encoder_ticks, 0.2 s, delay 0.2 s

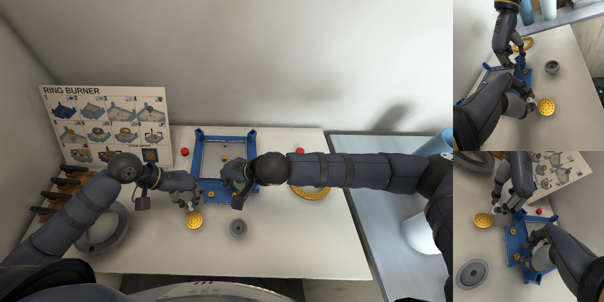R joints 65 31 -96 119 39 -59 43, 391 11 103, -2 -6 -100, 57 82 -6, 18, tips 15 30 124, 23 63 125, 6 63 125, -10 40 66, -22 39 59. L joints -2 40 -19 126 64 -75 -18, 329 140 93, -23 -13 -96, -51 86 0, 7, tips 16 -36 124, 23 -57 125, 7 -58 126, -10 -41 57, -22 -41 52. Torso joints 791. Base. Head 6 54. Camera 123 7 672, 58 6 -81, 10 -100 0
2784,2403,955,3405,2491,1381,2533,18,15,30,124,23,63,125,6,63,125,-10,40,66,-22,39,59,2026,2503,1837,3478,2780,1193,1845,7,16,-36,124,23,-57,125,7,-58,126,-10,-41,57,-22,-41,52,791,0,0,2048,2113,2668

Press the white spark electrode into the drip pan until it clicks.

2755,2486,871,3524,2470,1498,2361,18,15,30,124,23,63,125,6,63,125,-10,41,65,-21,39,59,2188,2350,1765,3363,2615,1166,2017,0,16,-53,118,22,-51,123,5,-48,121,-10,-42,56,-22,-42,51,791,0,0,2048,2112,2668
